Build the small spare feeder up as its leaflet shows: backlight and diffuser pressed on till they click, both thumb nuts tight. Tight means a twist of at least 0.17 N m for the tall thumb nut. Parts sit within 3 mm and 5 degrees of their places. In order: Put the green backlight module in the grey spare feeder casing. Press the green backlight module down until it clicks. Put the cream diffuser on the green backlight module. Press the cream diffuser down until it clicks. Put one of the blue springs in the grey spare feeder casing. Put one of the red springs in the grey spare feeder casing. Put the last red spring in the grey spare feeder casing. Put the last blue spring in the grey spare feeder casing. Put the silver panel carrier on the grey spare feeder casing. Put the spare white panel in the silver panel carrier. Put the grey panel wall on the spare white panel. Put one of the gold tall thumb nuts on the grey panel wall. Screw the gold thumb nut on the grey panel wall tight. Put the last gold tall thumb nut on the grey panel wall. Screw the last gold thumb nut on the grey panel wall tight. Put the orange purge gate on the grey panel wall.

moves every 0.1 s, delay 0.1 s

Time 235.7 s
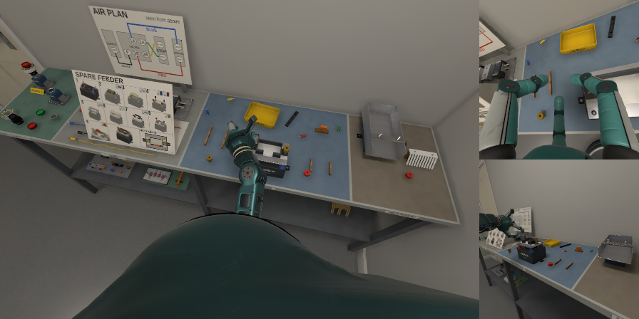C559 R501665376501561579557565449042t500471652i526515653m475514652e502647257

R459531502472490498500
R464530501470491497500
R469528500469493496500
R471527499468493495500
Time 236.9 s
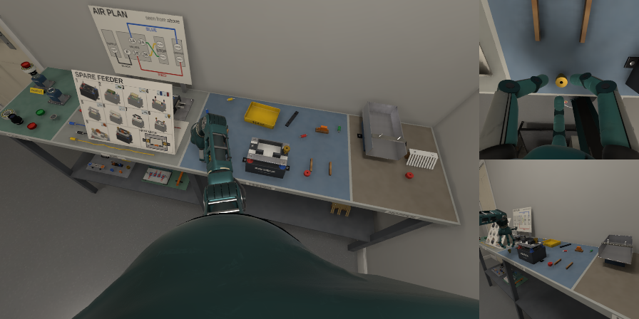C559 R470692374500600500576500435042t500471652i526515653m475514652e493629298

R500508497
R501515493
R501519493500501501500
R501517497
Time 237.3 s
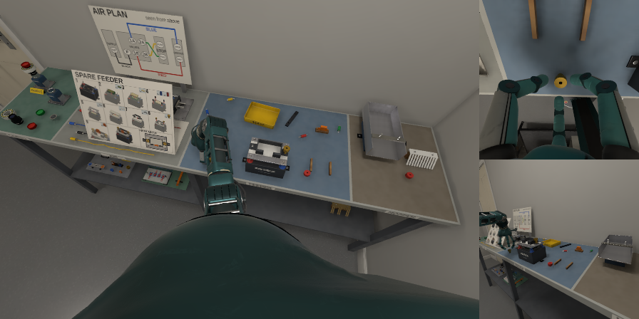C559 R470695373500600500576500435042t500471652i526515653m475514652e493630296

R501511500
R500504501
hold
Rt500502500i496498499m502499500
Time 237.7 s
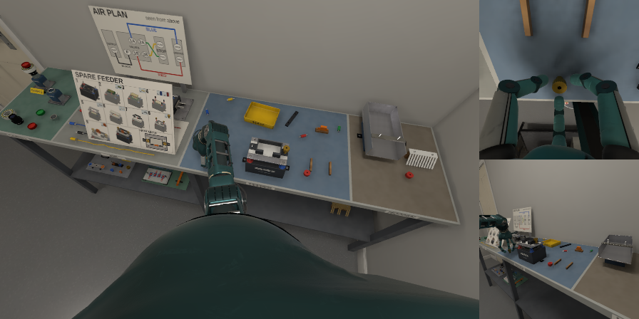C559 R470700372499600500575500434042t500471652i526515653m475514652e493630297

Rt500508500i491495499m507496500
Rt500511500i489494499m510494500
Rt500511500i491495500m510494500
Rt500502499i496498498m504498498
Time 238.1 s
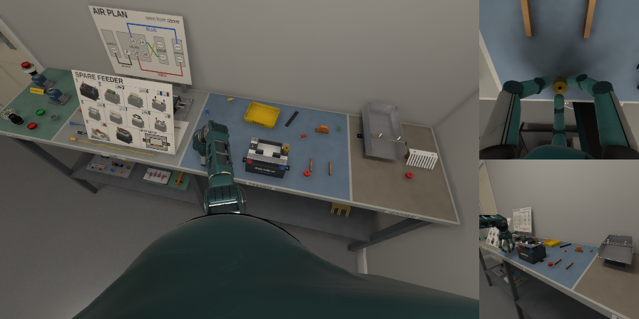C559 R470700372499600500575500434027t500478652i519511652m481511652e493630297

Rt500502498i494497497m503498498
hold
R500495500t500506498i493496497m504498498
R500489500m504498499
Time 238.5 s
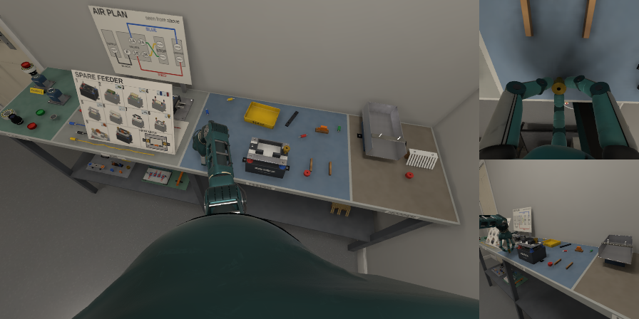C559 R470700372499600500575500434022t500480652i517510652m484509651e493630296

R500480500
R500476499
R500482500
Ri492495497m505497498
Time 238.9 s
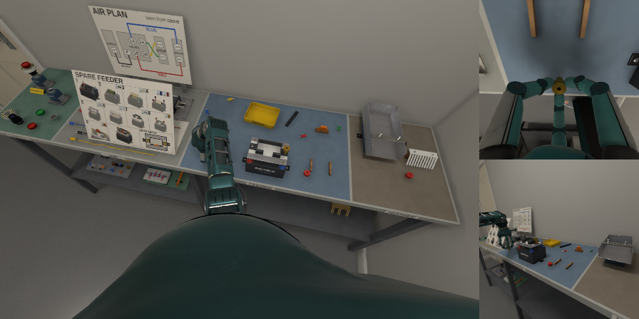C559 R470693372499600500575501434021t500481652i517510652m485509652e493631295

Rt500506498i491495496
R500500500t500507498i490494496m506497497
R502497500501499500500t500507497
R509487501509498501500
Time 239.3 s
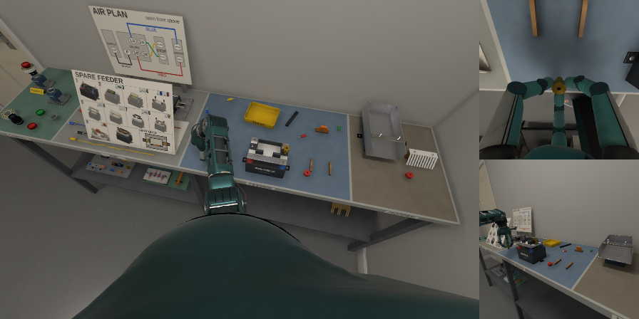C559 R470691372499600500575500434020t500481652i517510652m485509652e493631295

R518476501518496503500
R530470501526493503500
R539469501529491501500
R546466501525490497500
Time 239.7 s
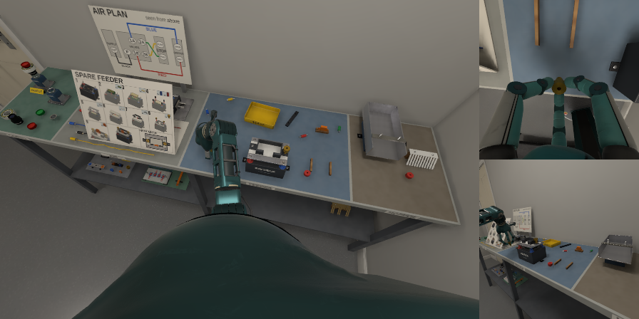C559 R477683374496597522579517440020t500481652i517510653m485509652e498638285

R549463503516490494500
R550461504501489492500
R550464504488489491500
R546474503477490493500
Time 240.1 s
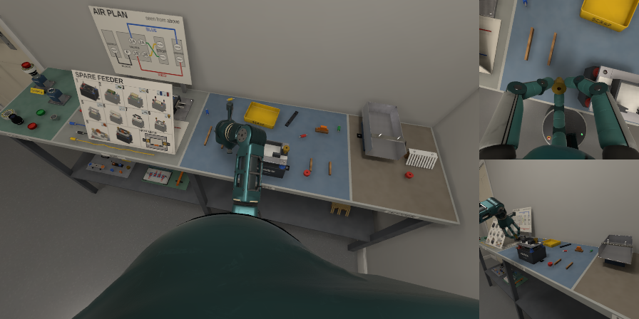C559 R496668375497590543588523458020t500481652i517510653m485509652e505640281

R539487501470492496500
R530500500471493499500i490493495m505497498
R522509500476495501500
R512510499486497501500i490493495
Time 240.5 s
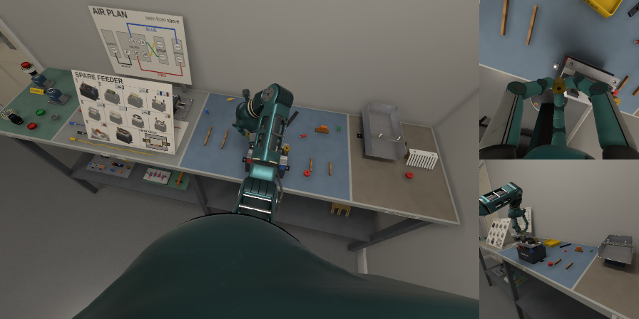C559 R513662374499600509593504465020t500481652i517510653m485509652e514625302

Ri491493495
Rt500506498i492494496m503498499
Rt500505498i493494496m502499499
Ri493494496
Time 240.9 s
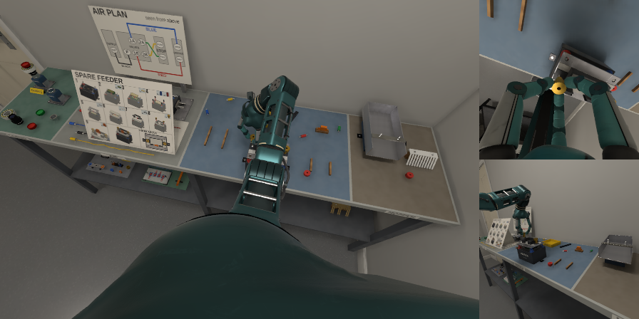C559 R516665374498600496594501467020t500481652i516510653m485509652e517619307

Ri493494496
R500503499i493494496
R499508496500500499500i493494496
R499512495i493494496
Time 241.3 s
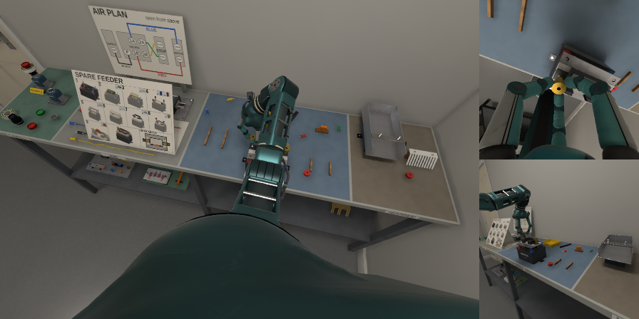C559 R516665374498600496594501467021t500481652i516509653m484509652e517619307

R499511497501500499500i493494496
R500507499501508499500i493494496
R501503500500523500500i493494496
R500501499500533500500i493494496
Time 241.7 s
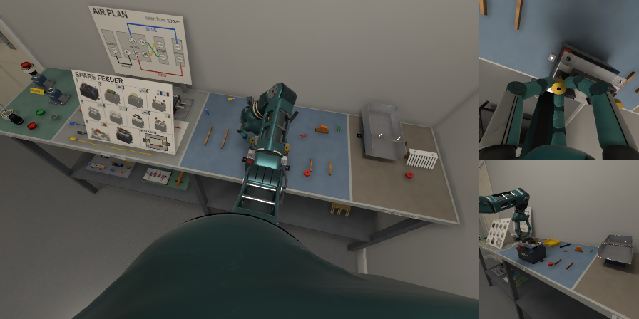C559 R516669373499600497593499463021t500481652i516509652m484509652e516622305

R500500499500537500500t500506498i493494496m503498499
R500499499500538500500i493494497
R500499498500538500500i493494496
R500499498501538500500i493494497m503498499
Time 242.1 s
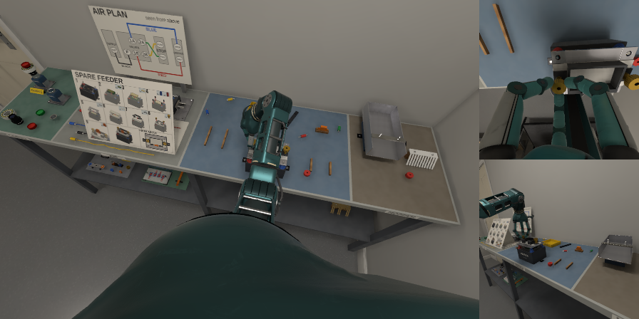C559 R516670372498600497564499423021t500480653i516509652m484509652e513628298

R500500499501537500500i493494496
R500500499500529500500t500507497i492493495m504497498
R499499499500515499500i492493495m505497497
Rt500506497i494494496m502498498
